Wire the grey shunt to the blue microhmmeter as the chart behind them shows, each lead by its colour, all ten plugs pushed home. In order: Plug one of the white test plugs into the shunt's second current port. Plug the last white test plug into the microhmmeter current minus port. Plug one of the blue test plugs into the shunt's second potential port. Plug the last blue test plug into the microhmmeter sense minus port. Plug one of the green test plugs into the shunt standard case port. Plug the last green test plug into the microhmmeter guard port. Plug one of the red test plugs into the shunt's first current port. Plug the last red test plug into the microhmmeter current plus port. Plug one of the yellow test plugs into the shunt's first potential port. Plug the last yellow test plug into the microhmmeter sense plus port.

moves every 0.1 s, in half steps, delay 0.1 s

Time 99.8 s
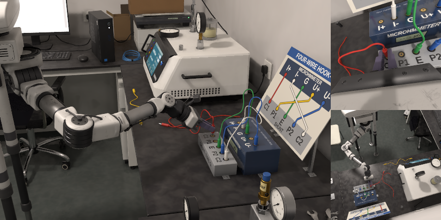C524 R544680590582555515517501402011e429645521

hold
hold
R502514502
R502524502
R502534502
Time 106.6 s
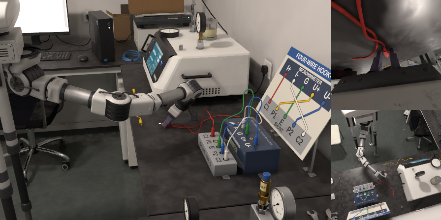C524 R495699635450583524457500410021e454643565

R500506500500500500479
hold
hold
hold
hold
hold
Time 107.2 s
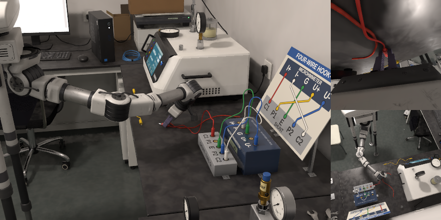C524 R495699635450583524457500410011e454643565

hold
hold
R500484502
R504462501500500498500
R523442486502498488500
R545436470505496476500
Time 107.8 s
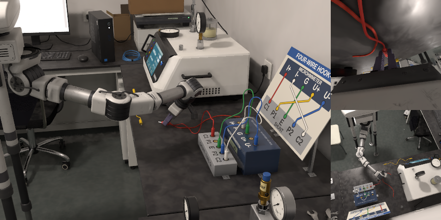C524 R496695635450583524457500410011e454642564

R561442461507492465500
R567454458509490455500
R571460459508488451500
R572462457504488450500
R572464457502488449500e482482454
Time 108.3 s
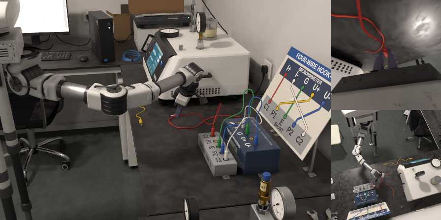C524 R511682626478594527467518408011e453632554

R572464457500488449500e482486456
R573464457498488449500
R573464457495488450500
R573464457495488450500
R573464457493488450500
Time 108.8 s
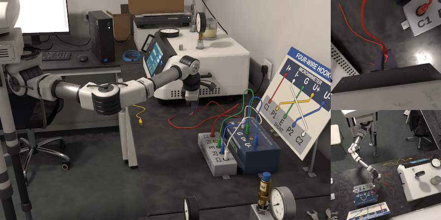C524 R530672615518595526488528405011e449627544

R572466455490488449500
R574466455487490451500
R573466457487492451500
R575468458485492450500
R578472456483492452500
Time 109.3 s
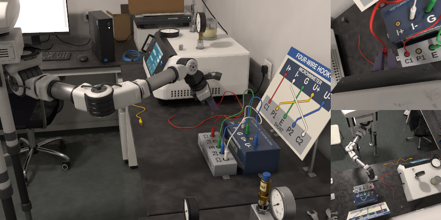C524 R549663603556580521509519402011e445625537

R577478458482494454500
R572490463487498463500
R562504473490500476500
R543512486494500487500
R523514496
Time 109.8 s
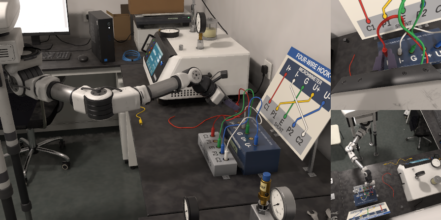C524 R568658593579559515518501402011e445628537

R508510500
hold
hold
R500502500
hold
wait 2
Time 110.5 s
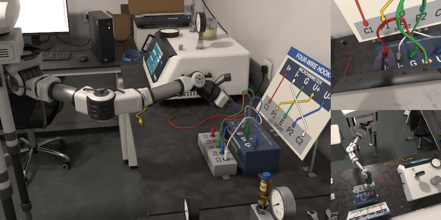C524 R571661593581557514518500402011e446630538

R499510506500500498500
R496518511
R496522511500500498500
R498520508
R499518504
R500514502
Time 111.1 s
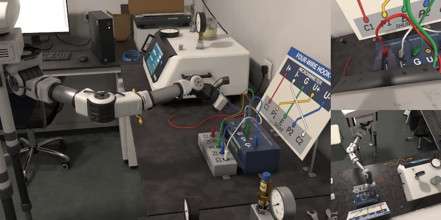C524 R571664595582556514518500402011e446632539

R500510500
R500510500
R500510500
R500512500
hold
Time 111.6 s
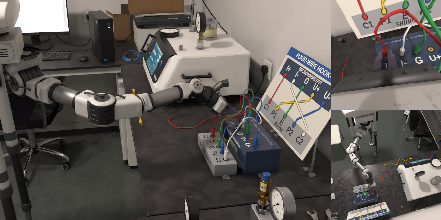C524 R571667595582556514517500402011e445634539

R500506500500498500500
hold
hold
R502512500
R502522500
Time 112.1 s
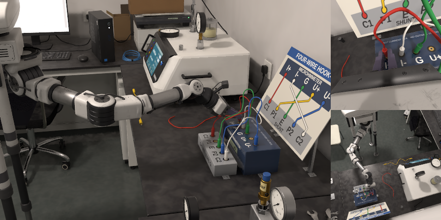C524 R570668595582555515518499402011e445635538

R502532500
R500532500
R502534500
R502532500
hold
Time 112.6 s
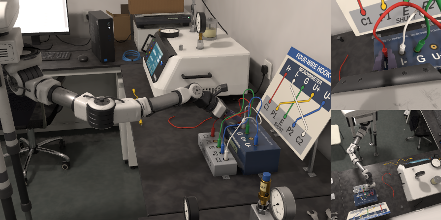C524 R571671595583554515518499402011e445637539

hold
R502512500
R502500500
R500496500
hold
hold
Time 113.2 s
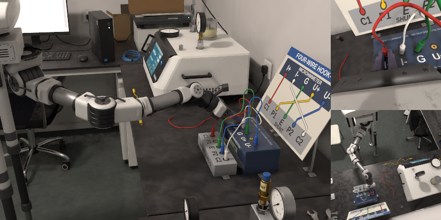C524 R571671595582556515518499402011e445636539

R500496500500500500516
hold
hold
hold
hold
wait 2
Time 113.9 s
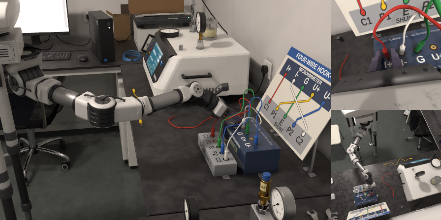C524 R571670595582556515518499402027e445636539

hold
R480488498
R458474494
R435456487
R418444484e457472437
R405436484e450466433
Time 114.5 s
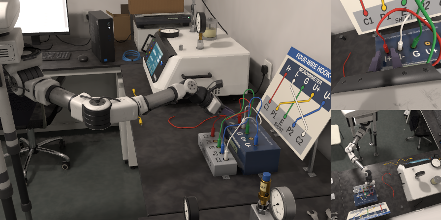C524 R563665594582555515518499402027e441635532

R399434485e444468434
R394440492498500502500e446468443
R389450503493498505500e452460452
R388470521478492510500
R391490538460488515500
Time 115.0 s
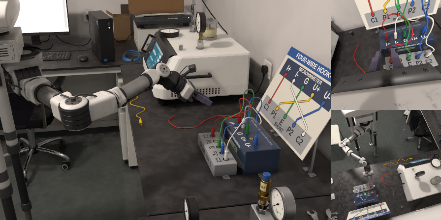C524 R537649591582556514519498402027e428626516

R398508552450482519500
R407522559444478524500
R416532563442476527500
R422538566441472529500
R426540567443470532500
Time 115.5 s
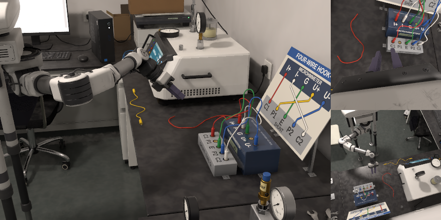C524 R513650602572570501534466413027e431607523

R428540567446468534500
R432542568450468537500
R434546569454466540500
R436546569455466542500
R436546569459464543500
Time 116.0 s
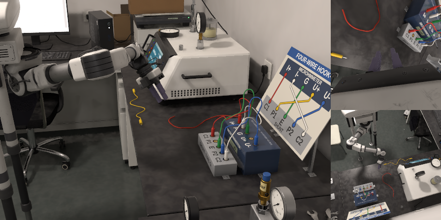C524 R493663622549585479572447454027e445597547

R437546571463464546500
R440548570466462548500
R440550570470462549500
R442550568472464550500e520532606
R450546560477470542500e510518596
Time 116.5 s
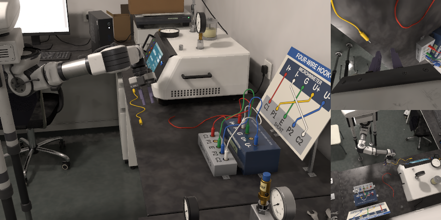C524 R476675640522589461597475498027e455602575

R461538545486478532500e504518572
R476530528495488517500
R489522514
R495512505
R498504500500500500500
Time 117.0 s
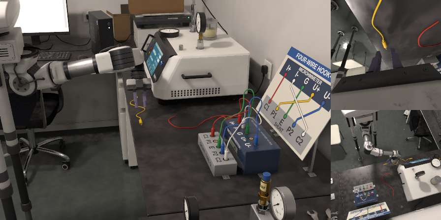C524 R467684650508588453599500517027e457607591

hold
hold
hold
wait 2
R501518486502500500500
R501536472504500501500
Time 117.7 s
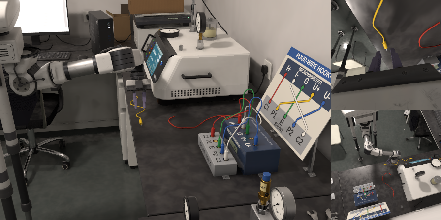C524 R467685650508588453599500517027e457608591

R502542470
R502536478
R501536482
R501534482
R501530486
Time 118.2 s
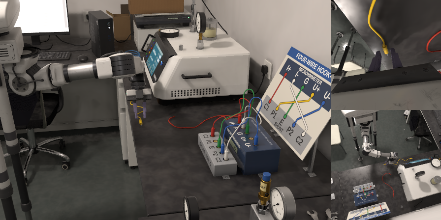C524 R467695643508589454599500517027e458612585

R501524494
R500514498
hold
R500506500502500500473
hold
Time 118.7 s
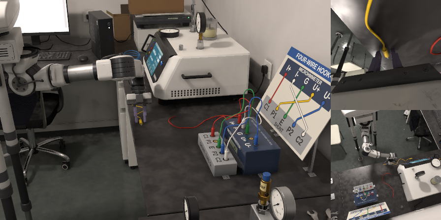C524 R468699642508589454599500517027e458614584

hold
hold
hold
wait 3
R504496478
R509482453
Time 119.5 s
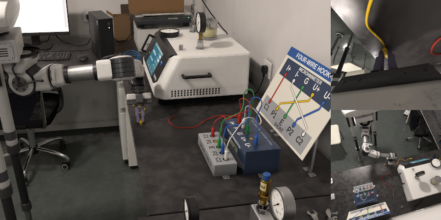C524 R467699642508589455599500517011e458614584

R515464423
R516452405
R518460387498502502500
R522474378
R525484372
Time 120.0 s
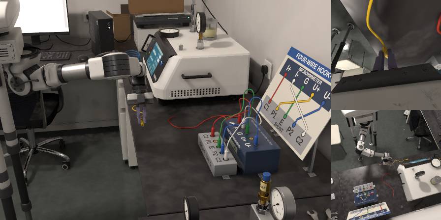C524 R471691622508589455599500517011e454605565

R525488370500500500500
R527490371500500498500
R531490372501502496500e441484405
R537490375504508491500e436486410
R542488378505512483500e430502407
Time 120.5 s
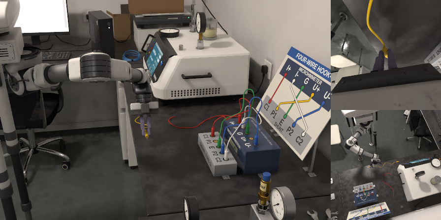C524 R479687588508589455599499516011e441598538

R551482386512520472500e425516406
R559480397518526461500e423518416
R569476420526534450500e428518431
R574474445531540443500
R575474472540544443500
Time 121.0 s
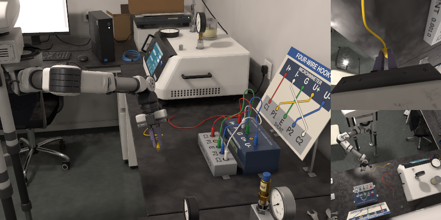C524 R493682560525590464595471494011e422601516

R573474492546544444500
R571472510551542445500
R571474522557540448500
R571476532562536453500
R572476540564534455500
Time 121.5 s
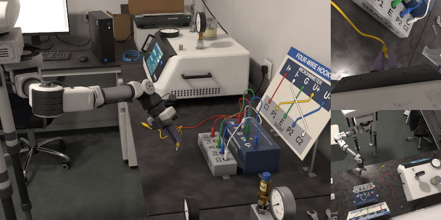C524 R512675558557580484561445442011e412614506

R572478547567532458500
R574480551570528463500
R581486556572524467500
R586494560568520473500
R584508551549512481500
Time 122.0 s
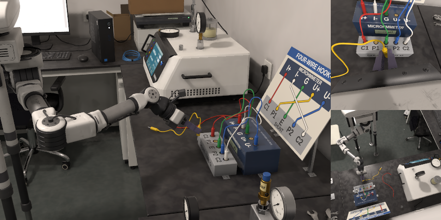C524 R531670569581559508524479405011e413642508

R572518538526506491500
R550518524509502496500
R530516516
hold
R505504507e506494501
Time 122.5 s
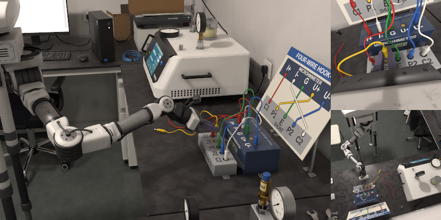C524 R546673576586548515517500401011e421655518

hold
hold
hold
hold
hold
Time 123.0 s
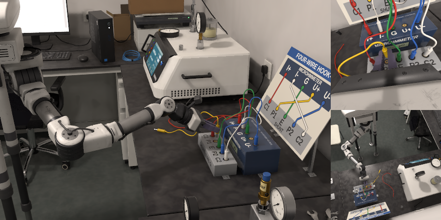C524 R547674577586548515517500402011e422654518

R497508506502500498500
R496514511503500496500
R496520511
R498518508500500498500
R499516506
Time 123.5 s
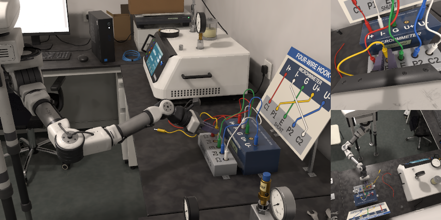C524 R547676579587547516517501402011e421657519

R500512502
R500510500
R500510498
R500510500
R500510500
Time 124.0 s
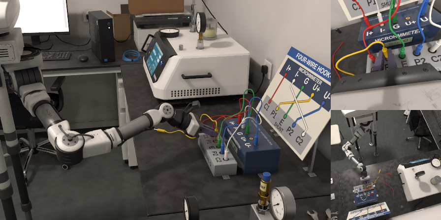C524 R546679579587546516517501402011e420660520

R500510500
hold
hold
hold
R500512502
R500522502
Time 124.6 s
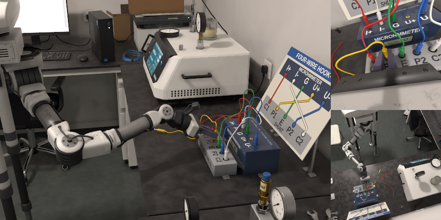C524 R546680579587546516517500402011e420661520

R500532500
R500532500
R500532500
R502530500
hold
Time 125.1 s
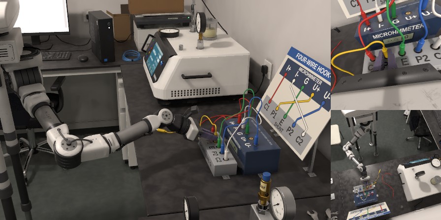C524 R546684579588544516518500402011e419664521

hold
R500512502e507486497
R500500502
R500496502
hold
hold
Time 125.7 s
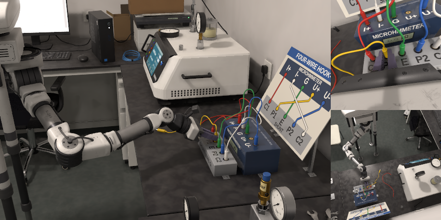C524 R546684579587547516517501401011e420662520

R500496500500500500516
hold
hold
hold
hold
hold
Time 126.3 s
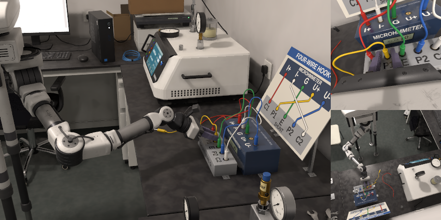C524 R546683579587547515517500401027e420661520

hold
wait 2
R480492498
R458480496
R434468495501500504500
R420466503504500511500e462482464
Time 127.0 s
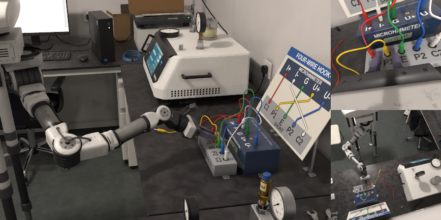C524 R542681579587547515517501401027e417662518

R427480518509500526500
R443496534514502541500
R455504542517504550500
R461508545516506552500
R463508544514506554500
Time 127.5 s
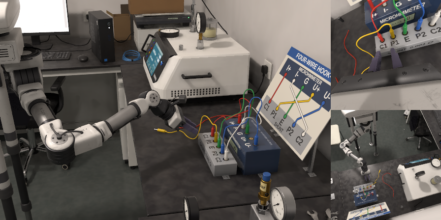C524 R527677583576563519515512402027e416654514

R465508542512506553500
R465508542510508553500
R467510543508510553500
R467508543504510552500
R467508543504512552500
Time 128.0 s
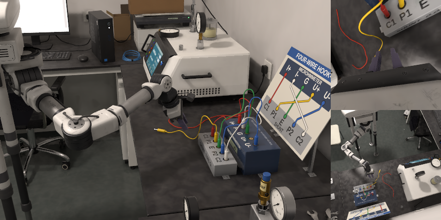C524 R516679595537590524497527404027e429645521

R467506543502512551500
R467508543500512551500
R467508543498512551500
R467506543496512552500
R467506543494512552500
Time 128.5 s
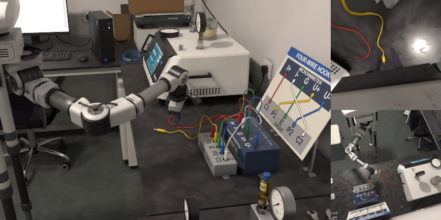C524 R507681607495597524474522406027e442641535

R470508541492512549500e540474567
R472510537492510541500e532464555
R476508530492506531500e522470543
R482510521494504519500e511490527
R489512514e506502513
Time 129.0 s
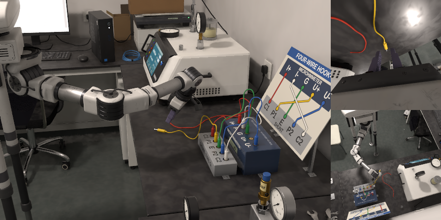C524 R500683617459589520461502408027e451634551

R494508509500500502500e501504504
hold
hold
R500500498
hold
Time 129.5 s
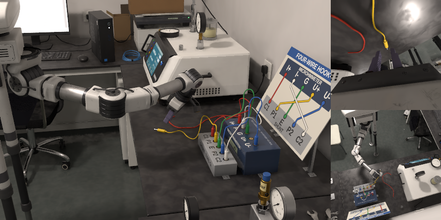C524 R498685619456588519460500408027e452635553

hold
hold
R487520506500502500500
R475538512
R473544511500502498500
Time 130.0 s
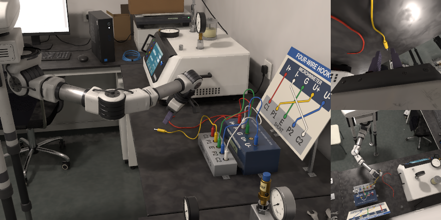C524 R496687619456588519460500409027e452635552

R482538509
R485536505
R484534507
R489530504
R495524503
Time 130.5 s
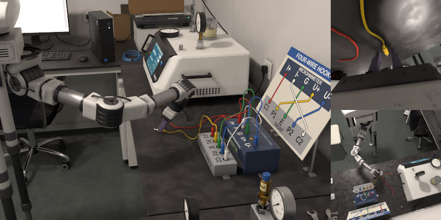C524 R491697622457588519459500409027e450641549

R498514500
hold
hold
R500508500500500502473
hold
R500508500500500500500
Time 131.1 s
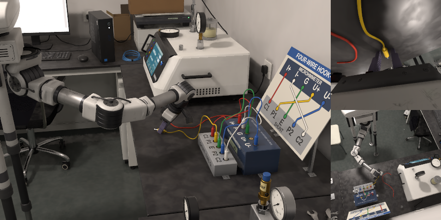C524 R491699622457588520459500409027e449643549

hold
hold
hold
hold
hold
R499482504
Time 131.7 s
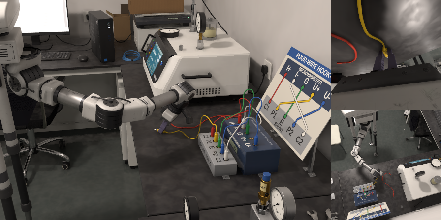C524 R491699621457588519459500409011e449643549

R504458501500500498500
R524432480502498488500
R548422461504494478500
R567426448506492467500
R576438443508490459500
